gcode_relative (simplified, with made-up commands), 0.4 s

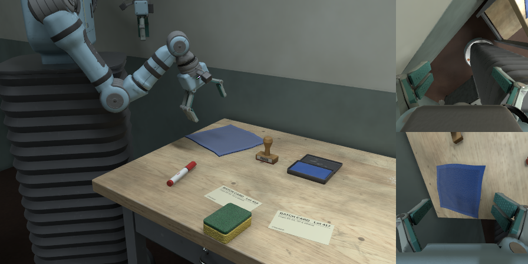R 459 -151 137, 41 14 -90, -79 -43 -43, 120. L 252 289 307, 0 0 -100, 0 -100 0, 120. Camera 305 -1234 482, 10 93 -36, 99 -11 -1

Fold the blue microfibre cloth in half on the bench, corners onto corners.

T1 G91 G1 X-7.3 Y2.9 Z-26.5 A-1.9 B7.2 C-0.1 S79.9
